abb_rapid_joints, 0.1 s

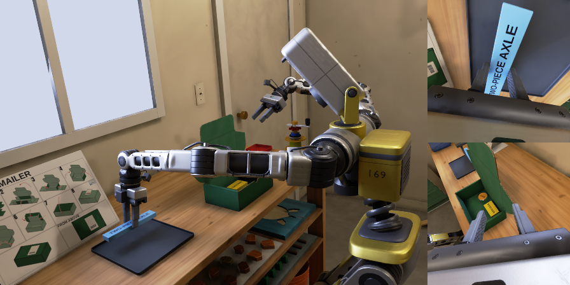R joints 124 72 -109 101 -44 55 -44, 483 -231 266, 39 73 -56, 89 -44 4, 50. L joints 97 30 -116 31 -78 83 -95, 607 419 65, 2 17 -98, -100 8 0, 34. Torso joints 343. Base. Camera -277 1074 622, 59 -76 -29, -80 -59 -10
T_ROB_R: MoveAbsJ [124.2,72.2,-109.3,101.0,-43.5,55.3,-44.3], vmax, fine, tool0;
T_ROB_R: g_MoveTo 50.0;
T_ROB_L: MoveAbsJ [97.2,30.0,-115.6,30.8,-77.8,83.1,-95.3], vmax, fine, tool0;
T_ROB_L: g_MoveTo 34.4;
Set_torso [342.8];
Set_base [0.0,0.0,0.0];

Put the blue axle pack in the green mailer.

T_ROB_L: MoveAbsJ [104.0,32.2,-115.5,37.4,-78.7,88.3,-92.2], vmax, fine, tool0;
T_ROB_L: g_MoveTo 32.5;
Set_base [-0.1,-0.1,0.0];
